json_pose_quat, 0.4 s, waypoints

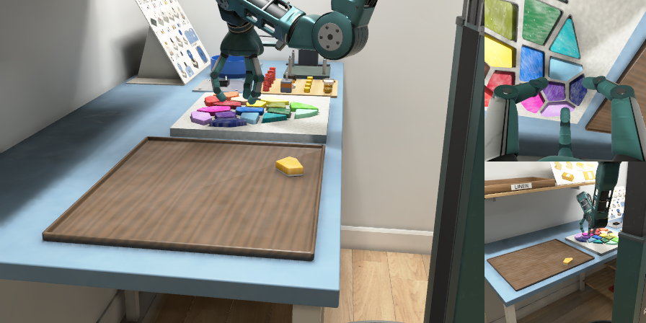R 380 -220 80, 3 8 -100, 28 96 8, 65, tips 0 -41 153, 35 20 152, -36 21 153. Base. Camera 262 1184 395, 8 -94 -32, -100 -8 0
{"arm": {"position": [0.380, -0.220, 0.080], "rotation": [0.009, 0.143, 0.989, 0.040], "gripper": 0.065, "thumb": [0.000, -0.041, 0.153], "index": [0.035, 0.020, 0.152], "middle": [-0.036, 0.021, 0.153]}, "base": [0.000, 0.000, 0.000]}

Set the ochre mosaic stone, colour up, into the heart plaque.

{"arm": {"position": [0.331, -0.061, 0.080], "rotation": [0.004, -0.017, 1.000, 0.024], "middle": [-0.036, 0.020, 0.153]}}
